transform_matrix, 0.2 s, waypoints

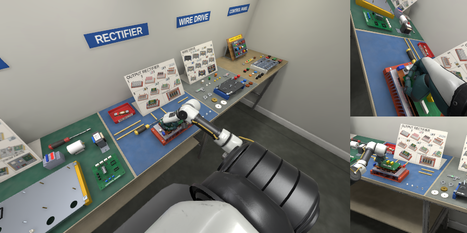R 424 -316 82, 6 5 -100, 76 64 8, 0, tips 17 34 106, 19 56 108, 7 43 69, -10 41 62, -21 40 56. Base. Head -40 48. Camera 50 -56 699, 51 -43 -74, -64 -77 0
matrix: -0.641 0.765 0.059 0.424 0.767 0.639 0.050 -0.316 0.000 0.077 -0.997 0.082; gripper: 0.000; thumb: 0.017 0.034 0.106; index: 0.019 0.056 0.108; middle: 0.007 0.043 0.069; ring: -0.010 0.041 0.062; little: -0.021 0.040 0.056
base: 0.000 0.000 0.000
head: -0.696 0.835

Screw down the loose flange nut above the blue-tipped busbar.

matrix: -0.281 0.956 0.083 0.423 0.960 0.280 0.025 -0.317 0.001 0.087 -0.996 0.081; thumb: 0.018 0.042 0.103; index: 0.020 0.049 0.105; middle: 0.007 0.043 0.068; ring: -0.010 0.042 0.061; little: -0.021 0.041 0.054
